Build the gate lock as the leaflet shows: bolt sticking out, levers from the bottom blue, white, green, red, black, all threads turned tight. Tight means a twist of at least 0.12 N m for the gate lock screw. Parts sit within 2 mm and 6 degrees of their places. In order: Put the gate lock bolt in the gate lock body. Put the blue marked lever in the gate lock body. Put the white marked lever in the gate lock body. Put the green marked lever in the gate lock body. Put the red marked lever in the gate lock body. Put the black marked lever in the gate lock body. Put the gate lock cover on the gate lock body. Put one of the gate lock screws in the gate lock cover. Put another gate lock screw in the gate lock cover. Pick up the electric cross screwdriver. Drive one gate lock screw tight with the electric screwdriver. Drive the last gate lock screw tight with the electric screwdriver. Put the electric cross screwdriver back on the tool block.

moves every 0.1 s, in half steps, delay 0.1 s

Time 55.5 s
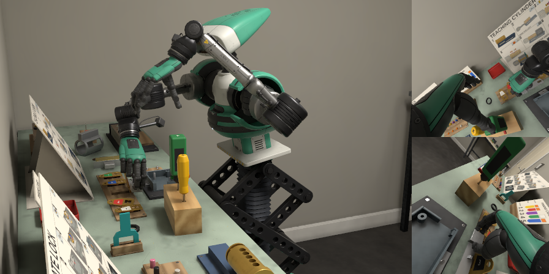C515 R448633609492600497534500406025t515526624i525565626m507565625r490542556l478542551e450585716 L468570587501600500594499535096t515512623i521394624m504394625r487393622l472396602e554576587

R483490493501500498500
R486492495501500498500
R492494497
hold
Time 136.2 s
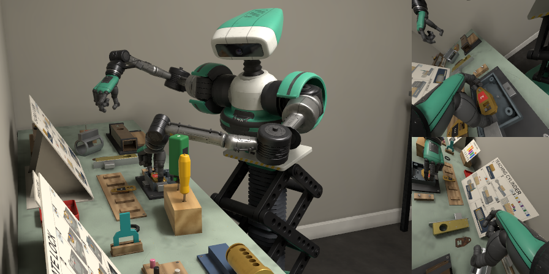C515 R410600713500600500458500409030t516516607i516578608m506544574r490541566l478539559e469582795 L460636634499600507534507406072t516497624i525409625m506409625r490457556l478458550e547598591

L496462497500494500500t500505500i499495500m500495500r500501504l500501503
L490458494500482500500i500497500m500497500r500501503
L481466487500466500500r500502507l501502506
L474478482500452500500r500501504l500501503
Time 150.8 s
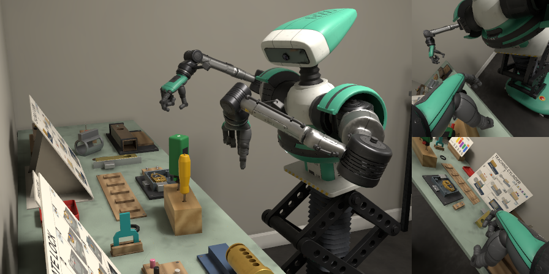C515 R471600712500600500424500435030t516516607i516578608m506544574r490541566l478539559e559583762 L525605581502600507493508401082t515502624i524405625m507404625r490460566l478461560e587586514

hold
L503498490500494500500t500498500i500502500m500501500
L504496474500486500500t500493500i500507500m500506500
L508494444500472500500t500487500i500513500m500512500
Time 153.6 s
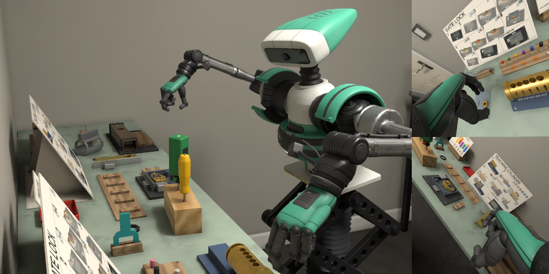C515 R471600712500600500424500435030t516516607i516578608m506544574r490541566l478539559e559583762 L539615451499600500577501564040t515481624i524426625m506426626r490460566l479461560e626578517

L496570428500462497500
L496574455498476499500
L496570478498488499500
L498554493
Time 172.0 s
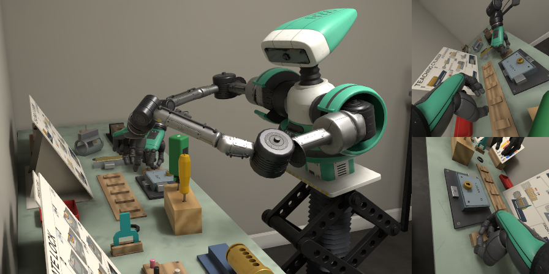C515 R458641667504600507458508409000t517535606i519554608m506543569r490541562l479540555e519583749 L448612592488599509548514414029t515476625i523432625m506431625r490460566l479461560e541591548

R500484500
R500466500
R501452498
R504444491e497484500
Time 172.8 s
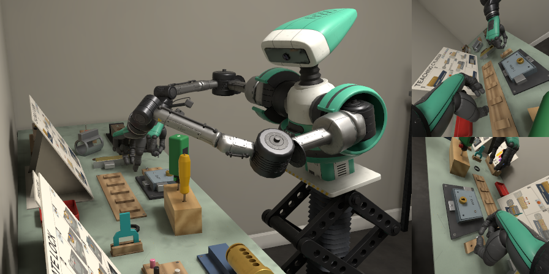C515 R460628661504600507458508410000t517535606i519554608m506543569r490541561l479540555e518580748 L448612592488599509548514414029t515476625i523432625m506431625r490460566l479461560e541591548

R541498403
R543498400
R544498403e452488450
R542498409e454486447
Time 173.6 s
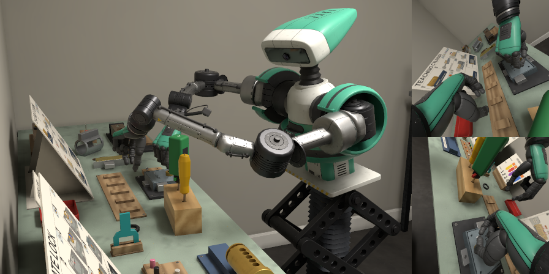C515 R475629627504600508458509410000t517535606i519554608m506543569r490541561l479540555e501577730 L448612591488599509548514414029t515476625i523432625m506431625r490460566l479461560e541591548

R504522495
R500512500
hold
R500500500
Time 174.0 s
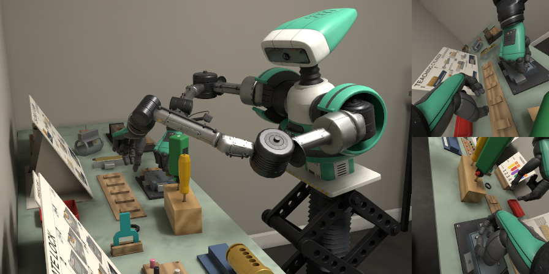C515 R476633626504600507458508410000t517535606i519554608m506543569r490541561l479540555e500578728 L448612592488599509548514414029t515476625i523432625m506431625r490460566l479461560e541591548

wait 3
R502500501500504500500
R502500501500510500500
R500500500500516500500
R500498500500520500500
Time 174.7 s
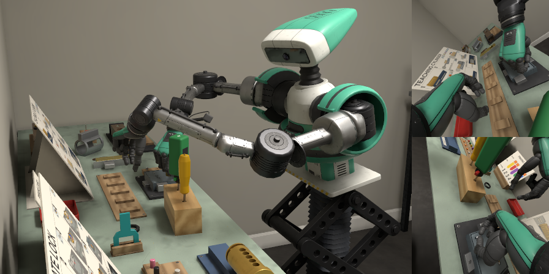C515 R476633626504600507456508411000t517535606i519554608m506543569r490541561l479540555e500578728 L448612592488599509548514414029t515476625i523432625m506431625r490460566l479461560e541591548

R502498501499522502500
R502498501499524502500
R500500503500524500500
R502500501502524501500
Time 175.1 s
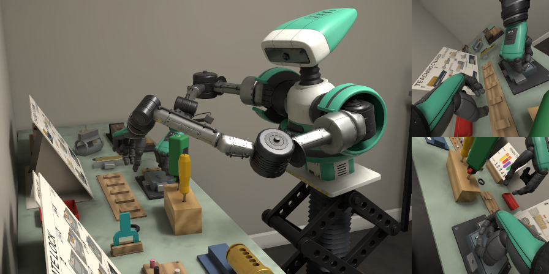C515 R476633626505600506443507418000t517535606i519554608m506543569r490541561l479540555e500578728 L448612592488599509548514414029t515476625i523432625m506431625r490460566l479461560e541591548

R500500500502522501500
R500500500500522500500
R500500503500522500500
R500500503500522500500e496492492
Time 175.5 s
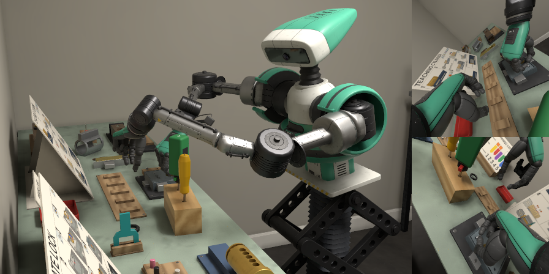C515 R476633626506600505430508429000t517535606i519554608m506543569r490541561l479540555e499578727 L448612592488599509548514414029t515476625i523432625m506431625r490460566l479461560e541591548

R502500501500516500500
R500500500500512500500
hold
hold
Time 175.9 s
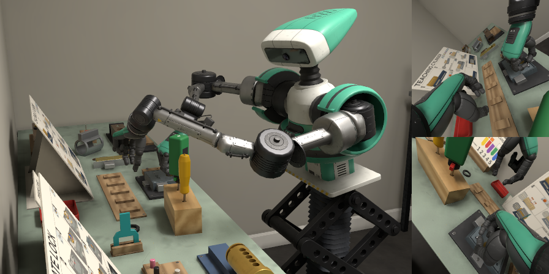C515 R476633627506600505422508438000t517535606i519554608m506543569r490541561l479540555e498577726 L448612592488599509548514414029t515476625i523432625m506431625r490460566l479461560e541591548

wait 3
R501502498
R501506498
R500508500
R500508500
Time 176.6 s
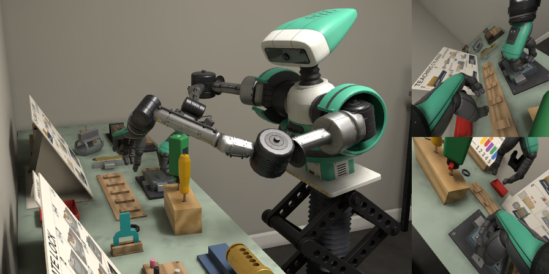C515 R476634626506600505422508438000t517535606i519554608m506543569r490541561l479540555e498577725 L448612592488599509548514414029t515476625i523432625m506431625r490460566l479461560e541591548

hold
R500502500
hold
hold
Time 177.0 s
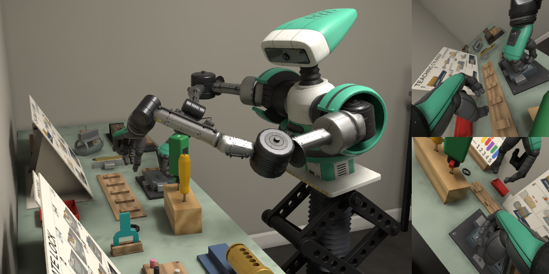C515 R476635626506600505422508438000t517535606i519554608m506543569r490541561l479540555e498578725 L448612592488599509548514414029t515476625i523432625m506431625r490460566l479461560e541591548

R500502500
R500504500
R502506501t501502500
R502506501
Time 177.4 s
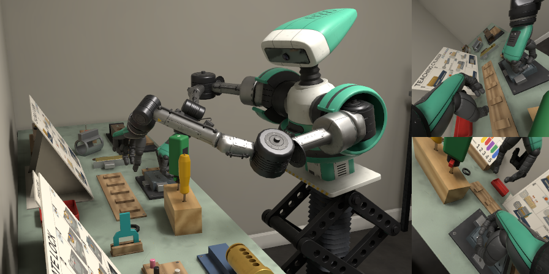C515 R475635626506600505422508438000t517535606i519554608m506543569r490541561l479540555e498578725 L448612592488599509548514414029t515476625i523432625m506431625r490460566l479461560e541591548

hold
R500502500
hold
hold
Rt500501499i500499499
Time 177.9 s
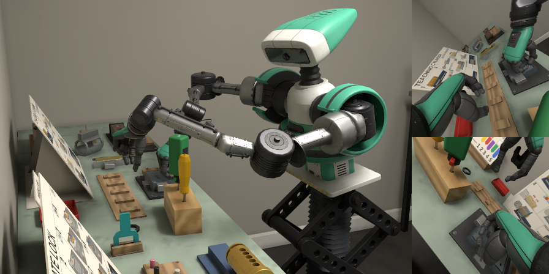C515 R476636626506600505422508438000t517534607i519554608m506543569r490541561l479540555e498578725 L448612592488599509548514414029t515476625i523432625m506431625r490460566l479461560e541591548

Rt500500501i500499500
Rt500499500i500501500
Rt500498500i500502500
Rt500497500i500503500
Rt500496500i499504500
Rt500496500i499507500m500500502r500500502l500500502
Rt500499500i499506500l500499502
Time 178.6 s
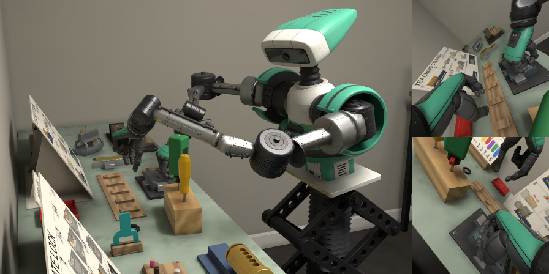C515 R476636626506600505422508438005t518531607i518557608m506543569r490541561l479540555e498578725 L448612592488599509548514414029t515476625i523432625m506431625r490460566l479461560e541591548

Rm500501503l501499503
Rm500500502r500500502
R500494500m500500502l500500502
R500484500m500500502r500500502
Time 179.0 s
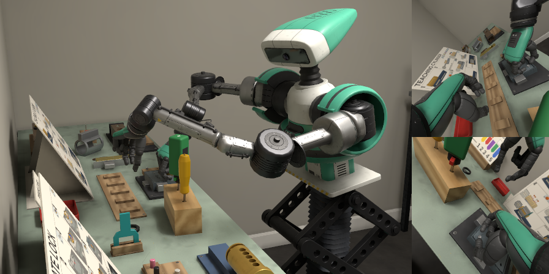C515 R476636626506600505422508438008t517531607i518563608m506544572r490541564l479539558e498578725 L448612592488599509548514414029t515476625i523432625m506431625r490460566l479461560e541591548

R499470502m500500502l500500501
R498456506500498500500m500500502r500499501
R489458519500494500500
R476472537500486500500
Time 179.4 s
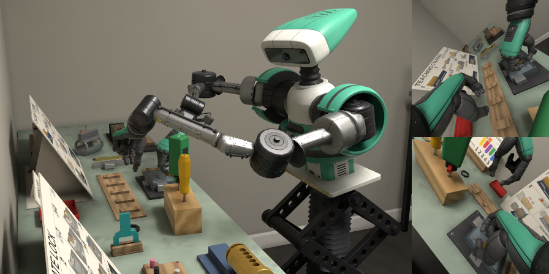C515 R475630627506600505422508438008t517531607i518563608m506543574r491540566l479539559e499577726 L448612592488599509548514414029t515476625i523432625m506431625r490460566l479461560e541591548

R460486558500480500500
R449492574500474500500
R442496586500470500500
R438496588500470500500
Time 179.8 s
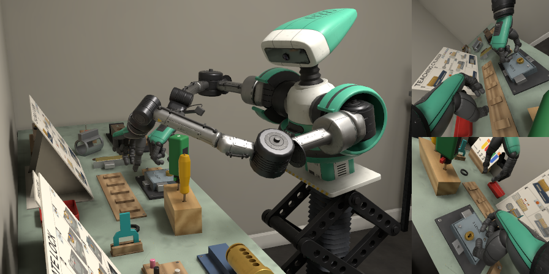C515 R467627639505600506432508427008t517531607i518563608m506543574r491540566l479539559e505577735 L448612592488599509548514414029t515476625i523432625m506431625r490460566l479461560e541591548

R439496587500470500500e534500535
R442496584502470501500
R448502578502472501500
R458516564502476501500
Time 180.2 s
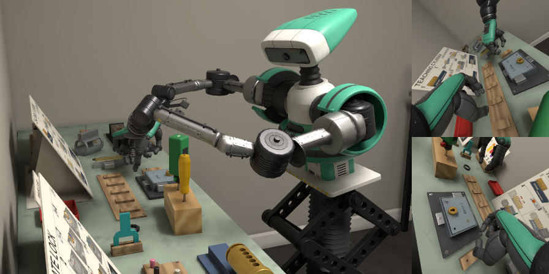C515 R454627656504600506449507414008t517531607i518563608m506543574r491540566l479539559e512578743 L448612592488599509548514414029t515476625i523432625m506431625r490460566l479461560e541591548

R470532545500484500500
R484544523500492500500
R493546510
R499534502502498501500
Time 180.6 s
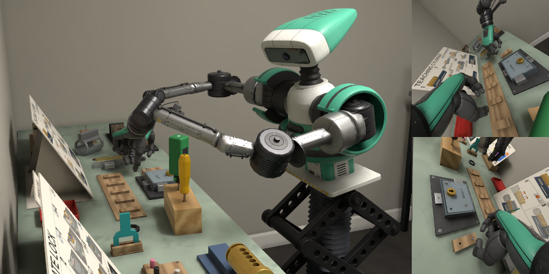C515 R449633664504600506457507410008t517531607i518563608m506543574r491540566l479539559e514580744 L448612592488599509548514414029t515476625i523432625m506431625r490460566l479461560e541591548

R502520501
hold
hold
hold
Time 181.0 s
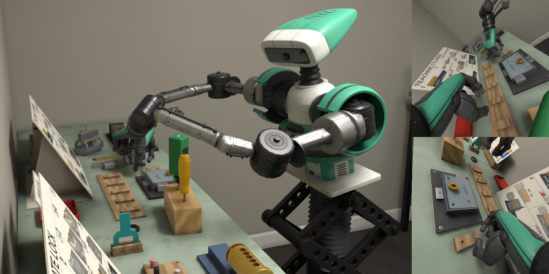C515 R449637664503600507458508410008t517531607i518563608m506543574r491540566l479539559e514581744 L448612592488599509548514414029t515476625i523432625m506431625r490460566l479461560e541591548

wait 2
R500506497
R500512497
R500516497500500497500
R501516498
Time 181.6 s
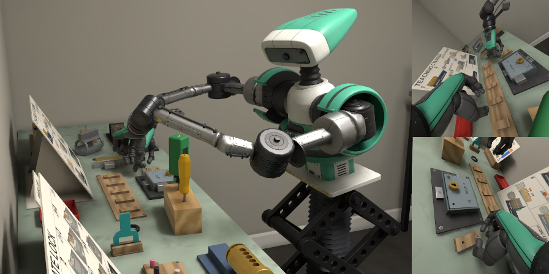C515 R449639664504600507458508410008t517531607i518563608m506543574r491540566l479539559e513581744 L448612592488599509548514414029t515476625i523432625m506431625r490460566l479461560e541591548

R501514498
R501510498
R500504500
hold
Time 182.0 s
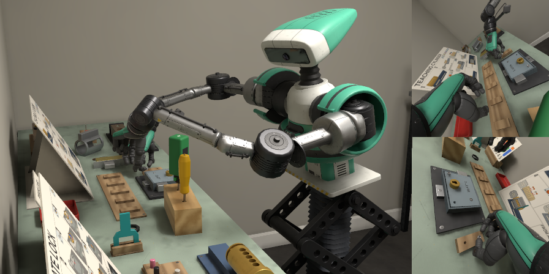C515 R449641664505600507458508410008t517531607i518563608m506543574r491540566l479539559e513582744 L448612592488599509548514414029t515476625i523432625m506431625r490460566l479461560e541591548

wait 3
Rt500505500i501495500
hold
Ri500495500
Ri500495500
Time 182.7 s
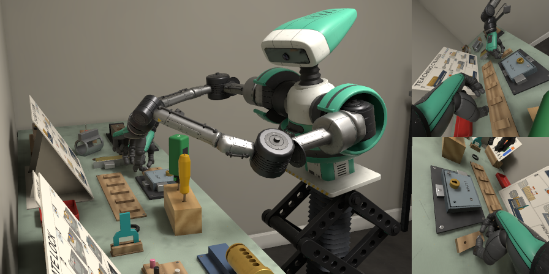C515 R449641664504600507458508410003t517534607i519560608m506543574r491540566l479539559e513582744 L448612592488599509548514414029t515476625i523432625m506431625r490460566l479461560e541591548

Rt500501500i500495500
Rt500501500i501495500
Rt500498499i500499499
Rt500501498i500499498m500500498r500501499l500500499
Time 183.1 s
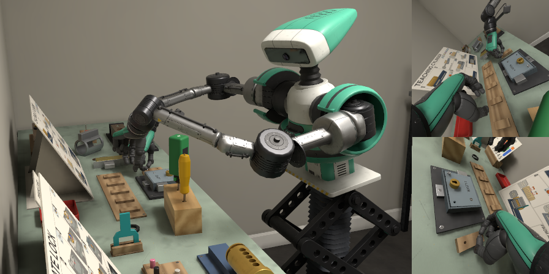C515 R449641664504600507458508410000t517535607i519555608m506543574r491540566l479539559e513582744 L448612592488599509548514414029t515476625i523432625m506431625r490460566l479461560e541591548

Rm500500497r500500498l500500498
Rt500502499i500498499m500500497r500500497l500500497
Rm500500497r500500497
Rm500500497l500501498
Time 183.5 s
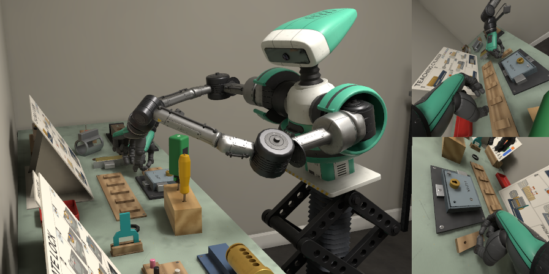C515 R449641664504600507458508410000t517535606i519555607m506543572r491540564l479539557e513582744 L448612592488599509548514414029t515476625i523432625m506431625r490460566l479461560e541591548

Rr499501498
hold
R500492500
R500484500
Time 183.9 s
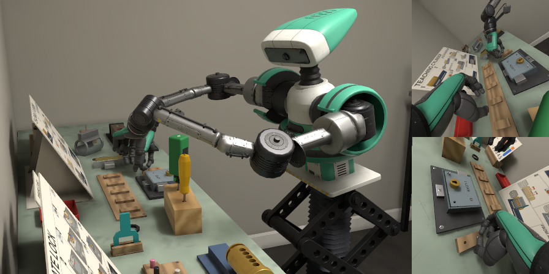C515 R449641664504600507458508410000t517535606i519555607m506543569r490541561l478540555e513582744 L448612592488599509548514414029t515476625i523432625m506431625r490460566l479461560e541591548

R500466500
R503450500
R510440493500504500500
R521444481500510500500
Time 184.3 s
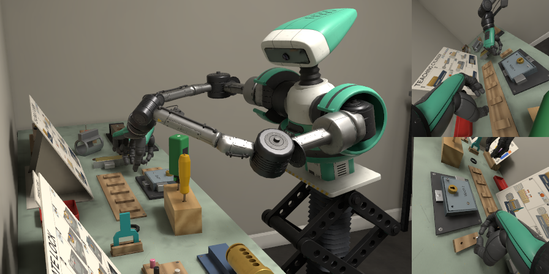C515 R449634664504600507458508410000t517535606i519555607m506543569r490541561l478540555e513581744 L448612592488599509548514414029t515476625i523432625m506431625r490460566l479461560e541591548

R543464462500522500500
R560482445500534500500
R570496437500540500500e497488498
R566500440500538500500
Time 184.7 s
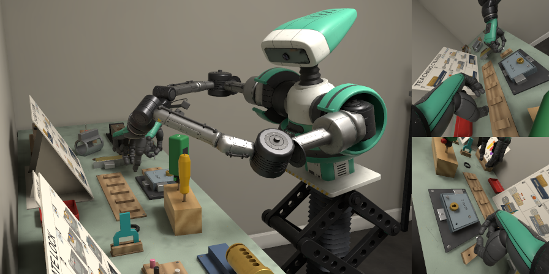C515 R458628655505600506443508418000t517535606i519554607m506543569r490541561l478540555e514580744 L448612592488599509548514414029t515476625i523432625m506431625r490460566l479461560e541591548

R551508453500528500500
R535520469500518497500
R518526486500510497500
R506524495
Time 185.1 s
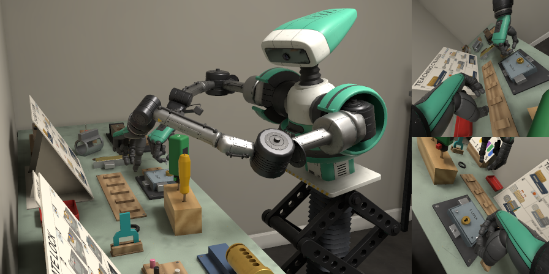C515 R468630647507600506429509430000t517535606i519554607m506543569r490541561l478540555e512578742 L448612592488599509548514414029t515476625i523432625m506431625r490460566l479461560e541591548

hold
hold
R500500500
hold
hold
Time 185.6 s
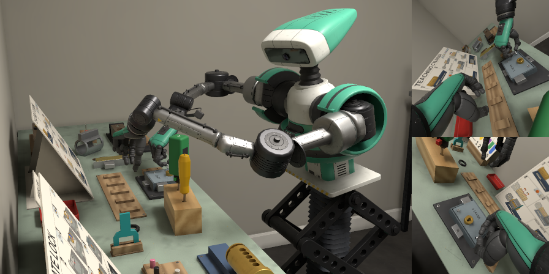C515 R468633647507600505429509430000t517535606i519554607m506543569r490541561l478540555e511579742 L448612592488599509548514414029t515476625i523432625m506431625r490460566l479461560e541591548

hold
R500504500
R498508499
R498510499
R498508499
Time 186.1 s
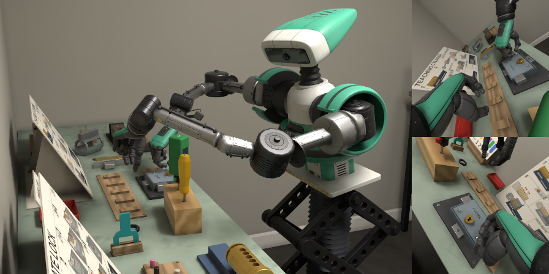C515 R468634647507600505429509430000t517535606i519554607m506543569r490541561l478540555e511579742 L448612592488599509548514414029t515476625i523432625m506431625r490460566l479461560e541591548

hold
hold
hold
R502504501
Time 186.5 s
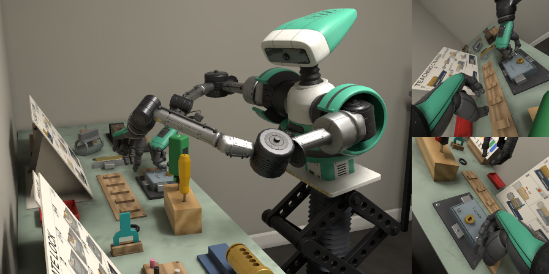C515 R468635647507600505429509430000t517535606i519554607m506543569r490541561l478540555e511580742 L448612592488599509548514414029t515476625i523432625m506431625r490460566l479461560e541591548

R502506501
R502508501
R502510501
hold
